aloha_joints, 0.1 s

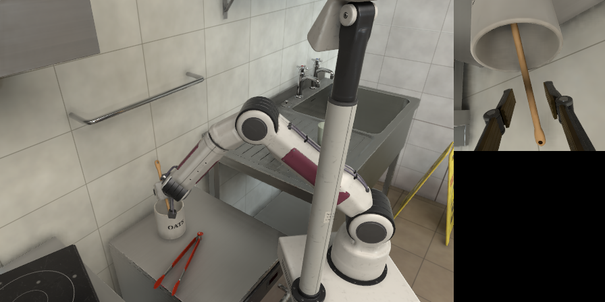R joints -69 45 97 -90 40 -51, 425 566 173, 76 21 -61, -28 96 -2, 47. Camera -618 451 958, 85 -10 -52, -12 -99 -1
[-1.207, 0.794, 1.693, -1.576, 0.693, -0.896, 0.32]

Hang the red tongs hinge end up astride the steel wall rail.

[-1.217, 0.777, 1.709, -1.567, 0.699, -0.897, 0.32]
